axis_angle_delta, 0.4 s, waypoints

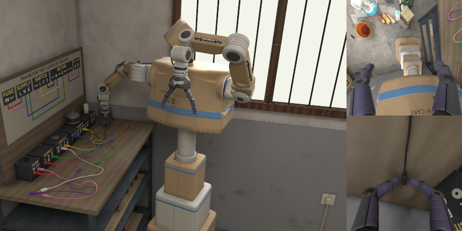R -210 -699 20, -24 -17 -96, 57 -82 0, 20, tips 0 -18 146, 0 19 147. L 275 69 452, 0 0 -100, 0 -100 0, 126, tips 0 75 146, 0 -74 147. Base. Camera 1508 630 981, -83 -40 -38, -44 90 3

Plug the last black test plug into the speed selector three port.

right position: 0.1 0.0 -0.4; rotation: -0.72 0.40 0.57 0.1; gripper: 0.6; thumb: 0.0 0.8 0.0; index: 0.0 -0.8 0.0
left position: 0.0 0.0 0.0
base: 0.0 0.0 0.0
